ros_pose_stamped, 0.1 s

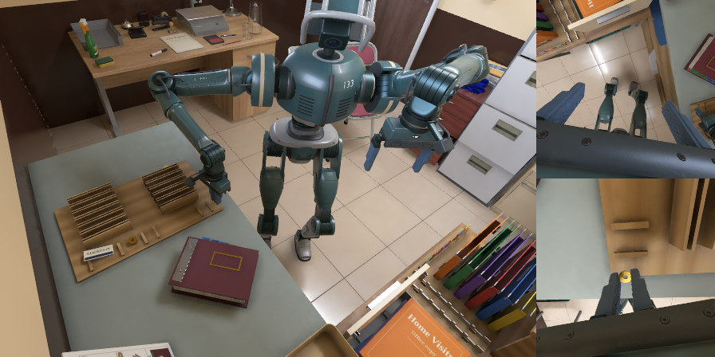R 303 -361 49, 0 0 -100, -71 -70 0, 16. L 492 86 420, 0 0 -100, 0 -100 0, 110. Base. Camera 986 -265 889, -68 8 -73, 4 100 8
right_pose: {position: {x: 0.3028, y: -0.3608, z: 0.0491}, orientation: {x: -0.922, y: 0.387, z: -0.002, w: 0.001}}
right_gripper: {position: 0.0161}
left_pose: {position: {x: 0.4915, y: 0.0863, z: 0.4202}, orientation: {x: 1.000, y: 0.000, z: 0.000, w: 0.000}}
left_gripper: {position: 0.1100}
base: {forward: 0.0000, left: 0.0000, turn_left: 0.000}

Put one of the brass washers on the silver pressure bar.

right_pose: {position: {x: 0.3275, y: -0.3655, z: 0.0724}, orientation: {x: -0.921, y: 0.389, z: -0.011, w: 0.033}}
right_gripper: {position: 0.0123}
left_pose: {position: {x: 0.4916, y: 0.0862, z: 0.4201}, orientation: {x: 1.000, y: 0.000, z: 0.000, w: 0.000}}
